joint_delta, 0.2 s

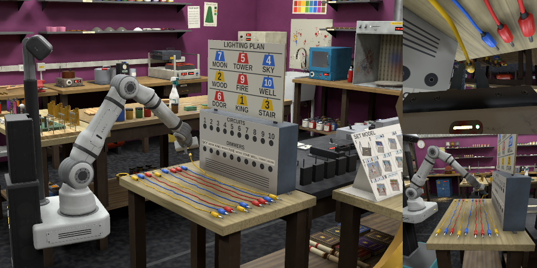R joints -14 30 104 77 29 -122, 665 255 933, 43 59 -68, -89 40 -21, 17. Torso joints 416. Base. Camera -300 -2013 1587, 40 89 -22, 91 -41 0

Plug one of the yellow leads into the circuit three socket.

R497440538479455610491 B500500500
